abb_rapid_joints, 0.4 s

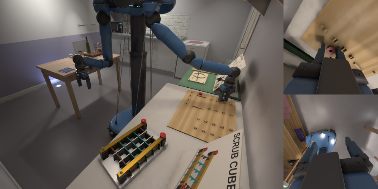R joints 4 -4 119 0 -115 -4, 396 -237 880, 0 0 -100, 0 -100 0, 94. L joints 96 45 38 0 -83 -64, 21 810 842, 0 1 -100, 53 -85 0, 37. Torso joints 701. Base. Camera 1052 610 1400, -77 -37 -53, -44 90 1
T_ROB_R: MoveAbsJ [3.9,-3.8,119.2,0.0,-115.2,-3.9], vmax, fine, tool0;
T_ROB_R: g_MoveTo 94.0;
T_ROB_L: MoveAbsJ [95.7,45.4,38.4,0.2,-83.5,-63.8], vmax, fine, tool0;
T_ROB_L: g_MoveTo 37.4;
Set_torso [701.2];
Set_base [0.0,0.0,0.0];

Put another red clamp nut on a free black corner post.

T_ROB_L: g_MoveTo 0.4;
Set_base [0.1,0.0,0.0];
